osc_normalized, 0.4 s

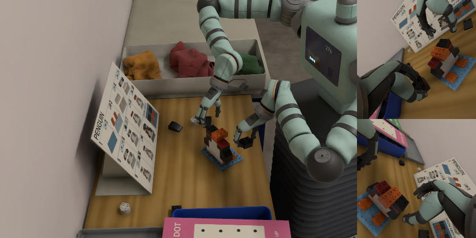R 459 -68 149, 0 0 -100, 95 32 0, 52, tips 13 7 104, 20 71 105, 5 71 105. L 389 68 133, 0 -1 -100, -100 -4 0, 26, tips 13 -19 104, 20 -57 105, 6 -57 105. Base. Camera 857 950 1083, -21 -73 -65, -94 32 -7

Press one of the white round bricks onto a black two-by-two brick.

[0.009, -0.567, 0.087, 0.003, -0.004, 0.307, -0.35, 0.000, 0.000, 0.000, 0.000, 0.000, 0.000, 0.000, 0.000, 0.000, 0.287, -0.300, 0.059, -0.006, 0.003, 0.219, 0.72, 0.000, 0.000, 0.000, 0.000, 0.000, 0.000, 0.000, 0.000, 0.000, 0.000, 0.000, 0.000]
